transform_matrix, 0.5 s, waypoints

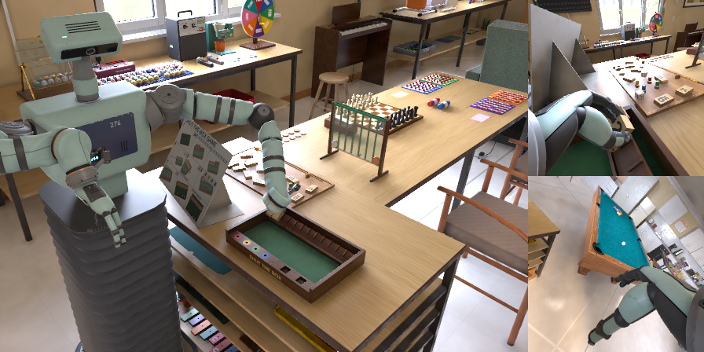R 433 -174 381, 0 0 -100, 100 0 0, 81, tips 13 -10 103, 20 89 104, 5 90 105. L 310 489 83, 0 61 -79, 100 1 0, 24, tips 12 -21 104, 20 -57 105, 5 -58 105. Base. Camera 1228 -469 973, -63 60 -50, 69 73 1
right matrix: 0.000 1.000 -0.002 0.433 1.000 0.000 0.000 -0.174 0.000 -0.002 -1.000 0.381; gripper: 0.081; thumb: 0.013 -0.010 0.103; index: 0.020 0.089 0.104; middle: 0.005 0.090 0.105
left matrix: -0.011 1.000 -0.004 0.310 0.791 0.011 0.611 0.489 0.611 0.004 -0.791 0.083; gripper: 0.024; thumb: 0.012 -0.021 0.104; index: 0.020 -0.057 0.105; middle: 0.005 -0.058 0.105
base: 0.000 0.000 0.000

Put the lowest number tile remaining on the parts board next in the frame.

right matrix: 0.000 1.000 -0.002 0.434 1.000 0.000 0.000 -0.174 0.000 -0.002 -1.000 0.381
left matrix: -0.029 1.000 -0.009 0.307 0.788 0.028 0.614 0.488 0.614 0.010 -0.789 0.094; gripper: 0.035; thumb: 0.012 -0.015 0.104; index: 0.020 -0.064 0.105; middle: 0.005 -0.064 0.105
